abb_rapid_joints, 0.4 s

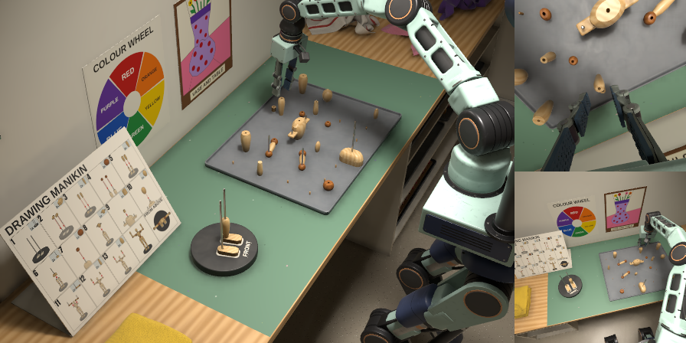R joints 37 65 38 56 -38 61 11, 683 -235 113, 13 -3 -99, 25 97 1, 37. Torso joints 330. Base. Camera -173 1364 1339, 38 -65 -65, -86 -51 0
MoveAbsJ [36.8,65.0,37.7,56.4,-37.7,61.2,11.2], vmax, fine, tool0;
g_MoveTo 37.3;
Set_torso [329.9];
Set_base [0.0,0.0,0.0];

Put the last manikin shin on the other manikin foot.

MoveAbsJ [36.9,64.7,37.2,57.6,-38.1,59.8,11.9], vmax, fine, tool0;
